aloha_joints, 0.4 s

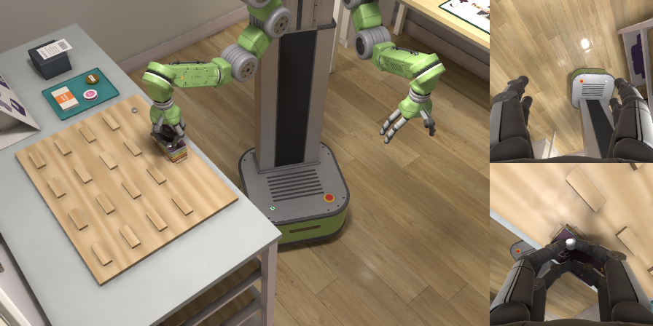R joints 61 -27 66 78 111 158 160, 250 -499 86, 0 0 -100, -33 -94 0, 12, tips 18 -15 146, 18 13 145, -18 6 143, -18 -6 143. L joints 7 -36 71 82 74 -164 157, 394 235 98, 0 0 -100, 0 -100 0, 126, tips 18 74 147, 18 -74 147, -18 -74 147, -18 74 147. Torso joints 704. Base. Camera 1410 -466 1285, -64 11 -76, 20 98 -2
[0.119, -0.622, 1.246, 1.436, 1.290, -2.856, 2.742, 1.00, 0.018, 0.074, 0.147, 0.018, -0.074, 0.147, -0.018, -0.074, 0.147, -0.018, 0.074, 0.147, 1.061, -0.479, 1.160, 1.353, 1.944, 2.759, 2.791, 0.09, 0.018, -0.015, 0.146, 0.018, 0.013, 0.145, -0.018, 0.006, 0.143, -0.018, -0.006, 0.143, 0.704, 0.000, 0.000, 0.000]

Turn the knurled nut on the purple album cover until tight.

[0.118, -0.622, 1.247, 1.434, 1.290, -2.856, 2.743, 1.00, 0.018, 0.074, 0.147, 0.018, -0.074, 0.147, -0.018, -0.074, 0.147, -0.018, 0.074, 0.147, 1.054, -0.465, 1.126, 1.383, 1.915, 2.789, 2.896, 0.00, 0.019, -0.009, 0.144, 0.016, 0.008, 0.143, -0.018, 0.006, 0.144, -0.018, -0.007, 0.144, 0.704, 0.000, 0.000, 0.000]
